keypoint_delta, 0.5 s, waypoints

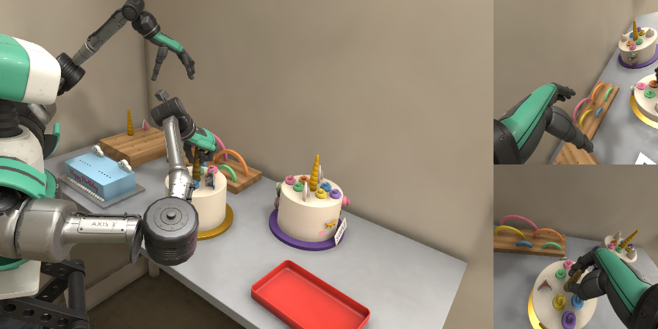R -113 490 971, -17 94 29, 87 0 50, 10, tips 15 33 124, 24 56 125, 6 60 125, -10 40 66, -22 39 59. L -212 316 1187, 0 100 0, -92 0 -39, 96, tips 15 12 123, 21 -106 124, 4 -106 125, -13 -107 122, -28 -104 102. Base. Camera 1553, 3 46 89, 100 -6 0

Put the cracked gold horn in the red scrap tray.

R500476501508501504491501494t500508498i500498499m499495498r500500495l501501495 L500500500 B500500500
